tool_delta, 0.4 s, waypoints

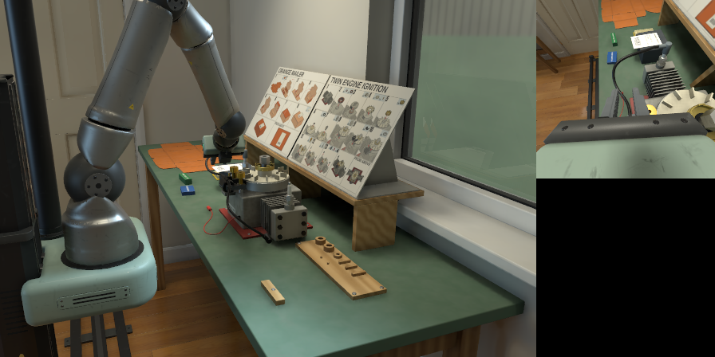R -145 357 1374, -22 61 76, 96 0 28, 24. Base. Camera 539, 0 29 96, 100 0 0

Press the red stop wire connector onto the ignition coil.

R451431552492491507500 B500500500
